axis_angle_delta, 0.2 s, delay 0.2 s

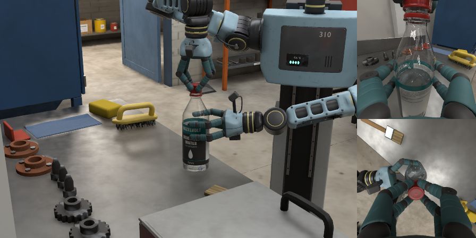R 429 -310 1127, 0 0 -100, 1 -100 0, 5, tips 18 -12 131, 19 9 128, -19 12 134, -19 -14 129. L 428 -308 1011, 7 -99 -11, -100 -7 1, 63, tips 19 36 131, 19 -43 131, -19 -44 131, -19 35 131. Camera 1670 -53 1497, -91 -22 -35, -24 97 0

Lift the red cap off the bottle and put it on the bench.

right position: 0.0 0.1 0.2; rotation: 0.00 0.00 1.00 52.1; gripper: 0.0; thumb: -0.1 1.0 -0.3; index: 0.0 -1.8 -1.0; middle: 0.0 -1.3 -0.5; ring: 0.0 2.3 -1.2
left position: 0.0 0.0 0.0; rotation: 0.19 0.77 -0.61 0.1; gripper: 4.8; thumb: 0.0 -3.4 -0.9; index: 0.0 5.3 -2.0; middle: 0.0 5.4 -2.0; ring: 0.0 -5.0 -2.4
